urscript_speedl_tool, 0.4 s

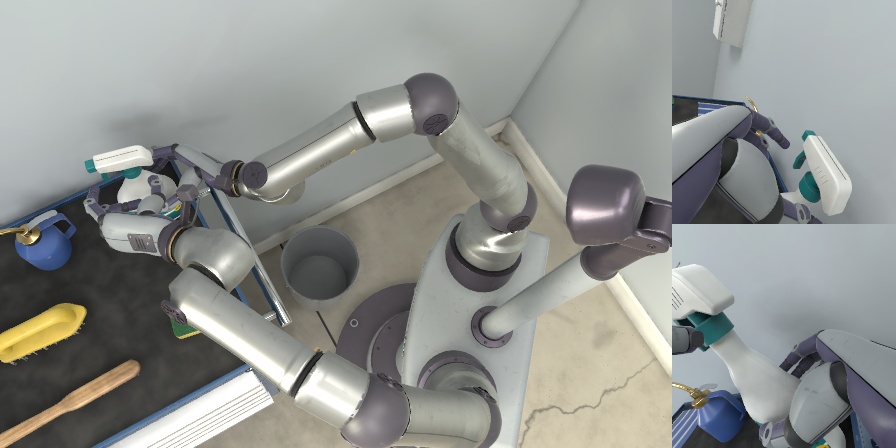R -288 1096 430, -82 40 -41, -45 0 89, 63, tips 17 12 137, 26 93 138, 6 90 138, -15 91 134. L -294 971 379, -28 55 79, 95 3 32, 44, tips 16 -6 137, 27 -96 138, 6 -36 98, -11 -31 89. Camera 1200, 4 95 32, 100 -5 0

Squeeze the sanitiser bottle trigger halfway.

speedl(in_tool([0.000, 0.000, 0.000, 0.00, 0.00, 0.00]), a=5) # right
rq_move(115) # right
set_thumb([-0.002, -0.008, 0.000]) # right
set_index([-0.001, -0.008, 0.000]) # right
set_middle([0.000, -0.016, 0.000]) # right
set_ring([0.001, -0.016, 0.000]) # right
speedl(in_tool([-0.001, 0.001, 0.064, 0.00, 0.00, 0.00]), a=5) # left
rq_move(149) # left
set_thumb([0.000, 0.000, 0.000]) # left
set_index([0.000, 0.000, 0.000]) # left
set_middle([0.000, 0.000, 0.000]) # left
set_ring([0.000, 0.000, 0.000]) # left
